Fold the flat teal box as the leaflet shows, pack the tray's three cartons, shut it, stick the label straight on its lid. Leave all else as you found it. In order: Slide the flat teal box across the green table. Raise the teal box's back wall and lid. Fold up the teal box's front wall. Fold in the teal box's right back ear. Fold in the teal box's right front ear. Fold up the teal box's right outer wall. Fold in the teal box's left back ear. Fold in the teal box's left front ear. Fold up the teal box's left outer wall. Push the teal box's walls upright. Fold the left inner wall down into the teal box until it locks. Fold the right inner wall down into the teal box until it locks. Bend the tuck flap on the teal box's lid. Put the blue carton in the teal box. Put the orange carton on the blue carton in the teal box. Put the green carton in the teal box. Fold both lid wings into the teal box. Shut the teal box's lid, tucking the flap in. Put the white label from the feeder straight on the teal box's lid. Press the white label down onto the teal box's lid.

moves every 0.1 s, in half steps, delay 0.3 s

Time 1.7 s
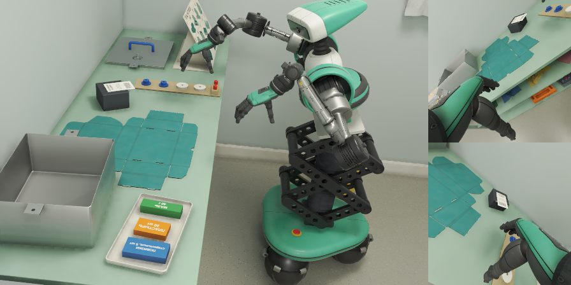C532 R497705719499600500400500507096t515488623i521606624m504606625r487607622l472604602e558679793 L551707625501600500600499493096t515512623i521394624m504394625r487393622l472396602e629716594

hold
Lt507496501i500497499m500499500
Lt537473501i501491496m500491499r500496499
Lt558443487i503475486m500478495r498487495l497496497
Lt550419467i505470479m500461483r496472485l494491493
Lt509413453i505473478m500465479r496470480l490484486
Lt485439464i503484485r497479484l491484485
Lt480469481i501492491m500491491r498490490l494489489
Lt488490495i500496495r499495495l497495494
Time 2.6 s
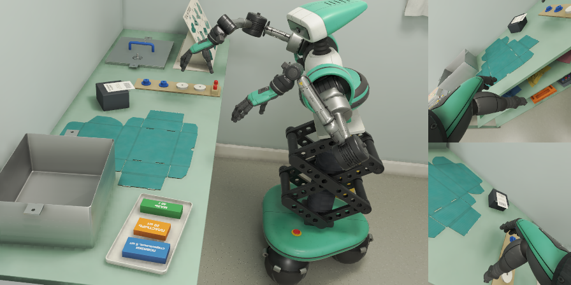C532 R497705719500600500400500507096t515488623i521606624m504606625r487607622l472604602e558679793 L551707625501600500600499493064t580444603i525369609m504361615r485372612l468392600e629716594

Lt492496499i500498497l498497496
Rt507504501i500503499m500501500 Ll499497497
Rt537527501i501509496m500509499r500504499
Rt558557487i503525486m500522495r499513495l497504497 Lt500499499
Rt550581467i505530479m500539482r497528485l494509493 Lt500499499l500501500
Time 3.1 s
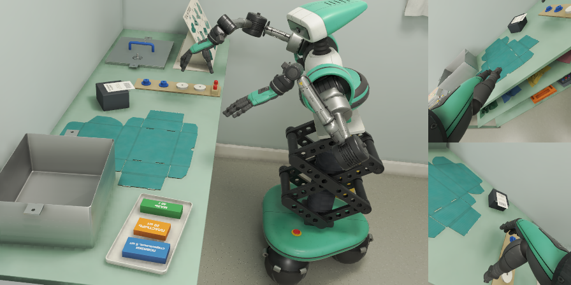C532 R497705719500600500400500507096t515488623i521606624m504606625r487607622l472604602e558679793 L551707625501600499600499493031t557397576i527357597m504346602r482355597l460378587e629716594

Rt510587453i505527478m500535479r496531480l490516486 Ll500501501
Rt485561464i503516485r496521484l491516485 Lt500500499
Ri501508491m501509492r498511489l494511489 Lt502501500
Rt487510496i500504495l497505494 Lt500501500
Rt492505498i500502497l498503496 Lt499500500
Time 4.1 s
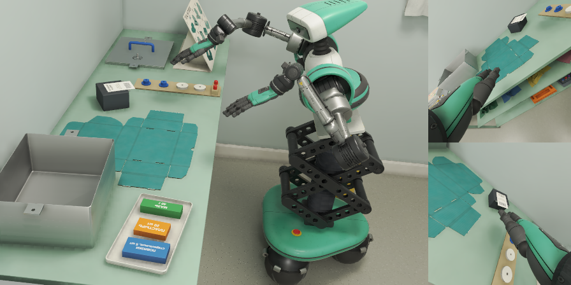C532 R497704719500600500400500507030t557604574i527643597m505654602r483645597l460623586e559677793 L551706625501600500600499493030t556396574i527356597m504346602r482355597l460377585e628716594

R500450500l500499501e519440492 L501448503e492456499
R498458499t498501500m500501498e517448493 L497456501500500500500e497458501
R497462501m500501498e514452494 L498460499e501460503
R499458502m500502497e516450495 L498458499e501460503
R500460500t501500500e515450492 L500458500e499460502
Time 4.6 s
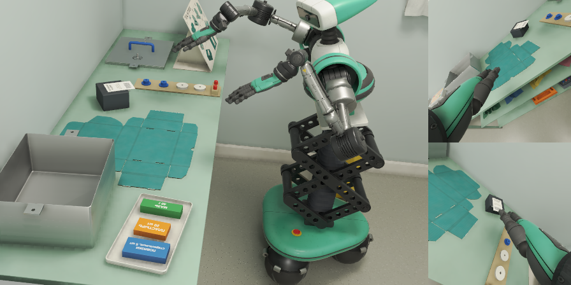C532 R498690719499600500400499507030t558603574i527644597m505652604r483645597l460623585e564661791 L552692625500600499600500493030t556396574i527356597m504346602r482355597l460377585e625705595

R500464500m500503496e513454492 L499462502e497462503
R498470499e513458494 L497466501e496468505
R496478499e511462493 L496476501501500498500e499476508
R497492501501500498500t498501500e506478496 Le495492509
R499502502e503492499
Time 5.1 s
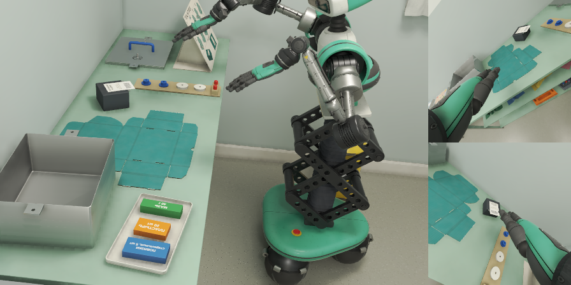C532 R498680719499600500400499507029t557603574i527644597m505651606r483645597l460623585e568648789 L551681625500600499600500493030t556396574i527356597m504346602r482355597l460377585e625695595

Re498504499
Rt501500500
hold
hold
Rt499500500 B501504500
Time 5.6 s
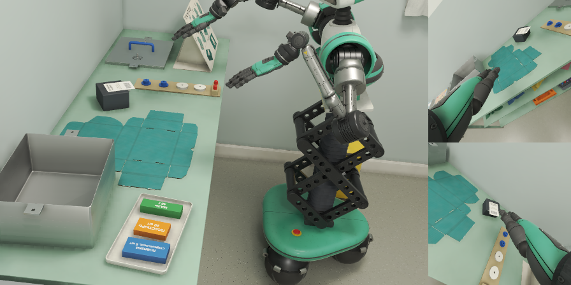C532 R497679719500600500400500507028t556604574i527644597m505651606r483645597l460623585e569646788 L551680625501600500600499493030t556396574i527356597m504346602r482355597l460377585e624694596

B502512500
Rt498501500 B503522500
B505531499
B507539499
Rt499500500 B508546499
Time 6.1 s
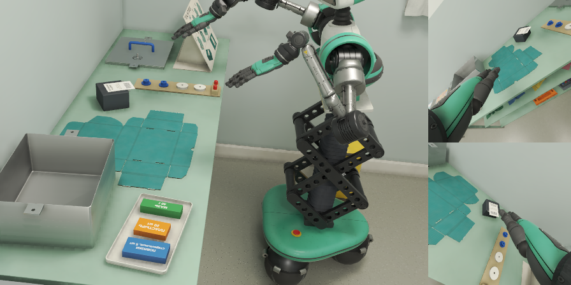C532 R497678718500600499400500507029t557603574i527644597m505651606r483645597l460623585e568645784 L550679623500600499600500493030t556396574i527356597m504346602r482355597l460377585e623694592

B509551499
B510556499
Rt501500500 B511560499
B511562499
B511563499
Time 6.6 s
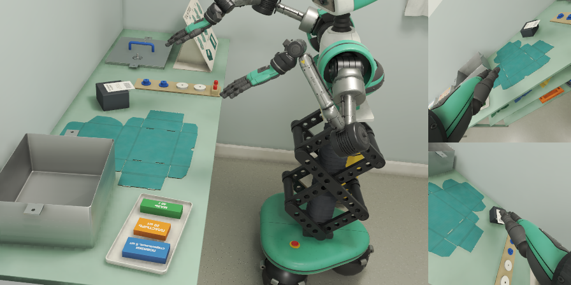C532 R491678695500600500400500507028t555604574i527644597m505651606r483645597l460623585e562645760 L544679600501600499600499493030t556396574i527356597m504346602r482355597l460377585e617694568

L500500500 B510562499
Rt501500500 B510559499
B510555499
B509550499
Rt499500500 B507544499
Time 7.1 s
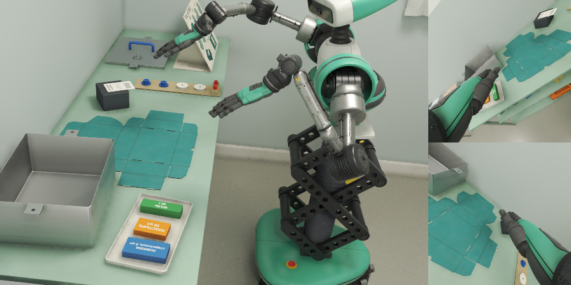C532 R483678662500600500400500508028t556604574i527644597m505651606r483645597l460623585e555645728 L536680567501600500600499493030t556396574i527356597m504346602r482355597l460377585e609694536

B506537499
B505529499
B504520500
Rt499501500 B502510500
hold
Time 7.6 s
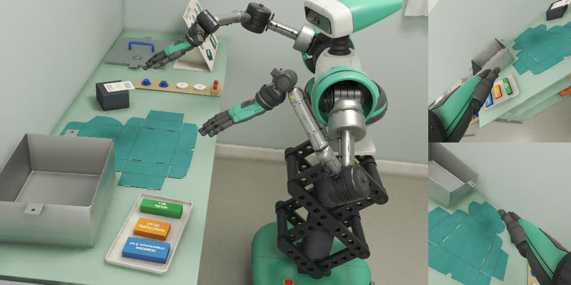C532 R477678639500600500400500508029t557603574i527644597m505651606r483645597l460623585e549645707 L530680544501600500600499492030t556396574i527356597m504346602r482355597l460377585e603694514

Rt501500500
Rt500500501
Rt501500500
hold
Rt499500500
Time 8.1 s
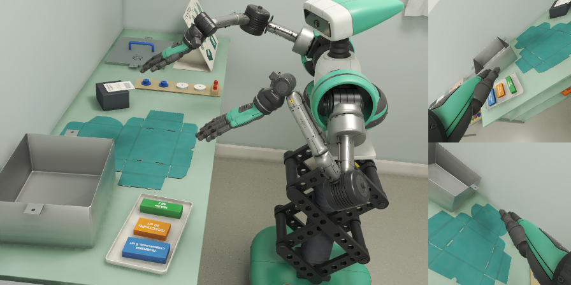C532 R476678637500600500400500508028t557604574i527644597m505651606r483645597l460623585e549645704 L529679541501600500600499492030t556396574i527356597m504346602r482355597l460377585e602694512

Rt499500500
hold
Rt499501500
Rt498501500
Rt499500500 E498503
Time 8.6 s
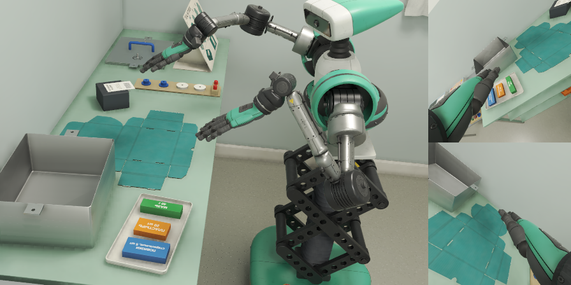C532 R476678636500600500400500508029t557603574i527644597m505651606r483645597l460623585e549645704 L529680541501600500600499492030t556396574i527356597m504346602r482355597l460377585e602694512

E486521
E467551
E446584
E433606
E431608
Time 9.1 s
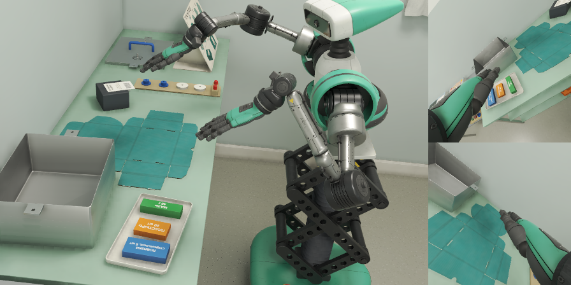C532 R476678636500600500400500508028t555604574i527644597m505651606r483645597l460623585e549645704 L529680541501600500600499492030t556396574i527356597m504346602r482355597l460377585e602694512

E443589
E464556
hold
hold
hold
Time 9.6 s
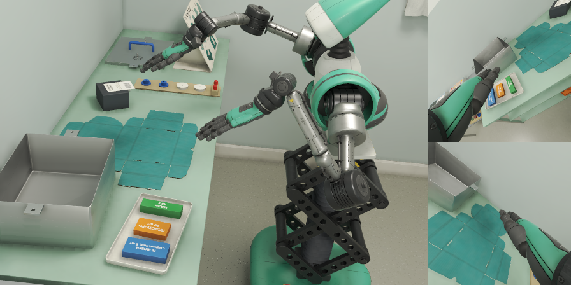C532 R476678636500600500400500508028t556604574i527644597m505651606r483645597l460623585e549645704 L529680541501600500600499492030t556396574i527356597m504346602r482355597l460377585e602694512

hold
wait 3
R502500498496500498500
R505504490490500497500
R510508479481502493500e501506508
R516510469471504490500e501510512
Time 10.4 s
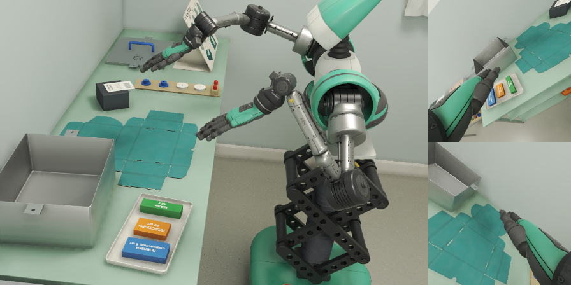C532 R476678636500600500400500508028t555604574i527644597m505651606r483645597l460623585e549645704 L529680541501600500600499492030t556396574i527356597m504346602r482355597l460377585e602694512

R521510460459506485500e501512518
R526506452448508480500e502516522
R534502445440512474500e500520522
R537490439431516467500e504524530
R539474439425520460500e504526530
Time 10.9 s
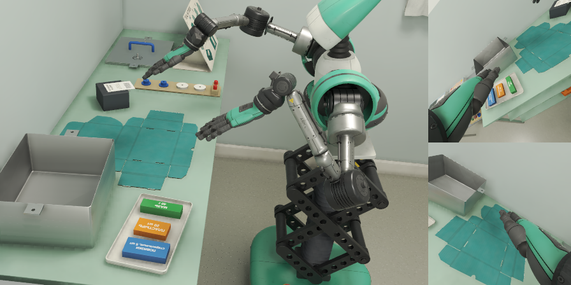C532 R480680627508596474401511510028t556604574i527644597m505651606r483645597l460623585e549648708 L529679541500600500600500492030t556396574i527356597m504346602r482355597l460377585e602694512

R542456443418524450500e507530534
R538440451411530441500e509534537
R529422466406534431500e513536543
R519408485404536421500e513538541
R502398506401536409500e517540543
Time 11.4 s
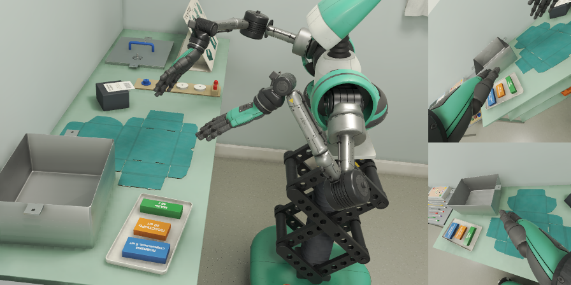C532 R492670608526543414418556504028t556604574i527644597m505651605r483645597l460623585e550655716 L529680541500600500600499492030t556396574i527356597m504346602r482355597l460377585e602694512

R484396531400536399500e521540545
R466404559400536393500e526540546
R450422584399534385500e530542546
R438446605399532381500e531542544
R433476619398530377500e535540543
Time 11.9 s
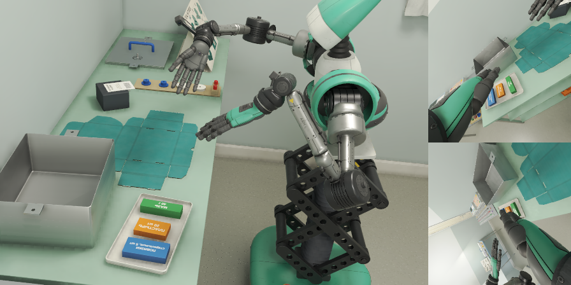C532 R491644610495457410470587460028t556604574i527644597m505651605r483645597l460623585e555665727 L529680541501600500600499492030t556396574i527356597m504346602r482355597l460377585e602694512

R433510627396528376500
R440540631396526378500
R453572626399526379500e541534539
R471596617403528383500e543532535
R484618606409534387500e538528529
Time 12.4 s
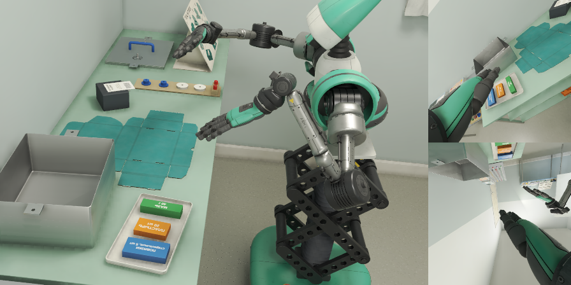C532 R472637641415454476517518403028t556604574i527644597m505651605r483645597l460623585e565673739 L529679541500600500600499492030t556396574i527356597m504346602r482355597l460377585e602694512

R491622593422542400500e530522520
R498626580439546410500e519522511
R509618569452546421500e512522503
R525616560462544427500e510522501
R538608551469542430500e508520499
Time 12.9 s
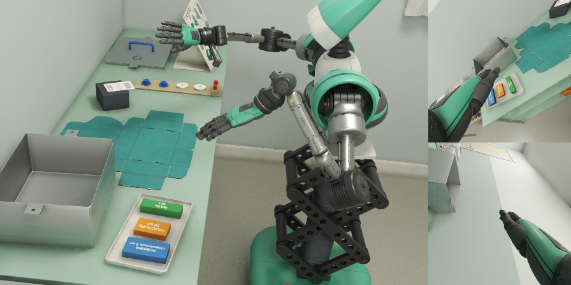C532 R465669671412546508464444425028t556604574i527644597m505651605r483645597l460623585e573680745 L529680541501600500600499492030t556396574i527356597m504346602r482355597l460377585e602694512

R549598540473538434500e506518500
R555586532477534440500e506516500
R558574526482530447500e506514500
R556558522486526453500e506510500
R553550516491522459500e504510500
